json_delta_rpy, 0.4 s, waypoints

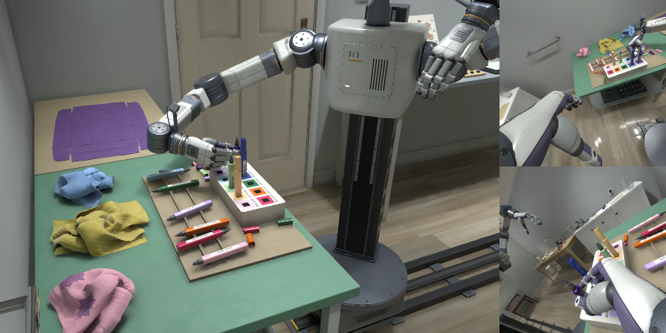R 467 -290 920, -73 64 -21, 67 74 -4, 6, tips 15 31 125, 15 60 126, 7 44 68, -10 41 60, -21 40 54. L 412 212 1163, -19 -9 -98, -87 47 12, 96, tips 15 12 123, 21 -106 124, 4 -106 125, -13 -107 122, -28 -104 102. Base. Camera 1511 245 1456, -81 -38 -45, -42 91 0

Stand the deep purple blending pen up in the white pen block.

{"right": {"position": {"x": 0.1, "y": -0.1, "z": -0.6}, "grip": 0.18, "thumb": {"thumb_x": 0.1, "thumb_y": -7.1, "thumb_z": 0.0}, "index": {"index_x": -0.4, "index_y": 9.7, "index_z": -0.1}, "middle": {"middle_x": 0.0, "middle_y": -0.5, "middle_z": 2.5}, "ring": {"ring_x": 0.0, "ring_y": 0.0, "ring_z": 2.0}, "little": {"little_x": 0.0, "little_y": -1.5, "little_z": 2.6}}, "left": {"position": {"x": 0.6, "y": 0.2, "z": -0.3}, "rotation": {"roll": 0.1, "pitch": 0.0, "yaw": 0.3}}, "base": {"forward": 0.0, "left": 0.1, "turn_left": 0.0}}
